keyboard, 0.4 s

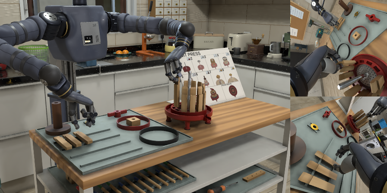R -229 424 1138, 8 99 -11, 81 0 59, 30, tips 15 25 124, 24 69 125, 6 69 125, -10 41 66, -21 39 59. L 133 298 1333, 25 94 -23, 81 -8 58, 3, tips 15 -39 124, 21 -57 122, 4 -57 120, -10 -40 66, -21 -39 59. Base. Camera 499, 0 27 96, 100 0 0

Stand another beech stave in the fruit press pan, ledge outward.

R> f8 L> d3 f5 w2 x3
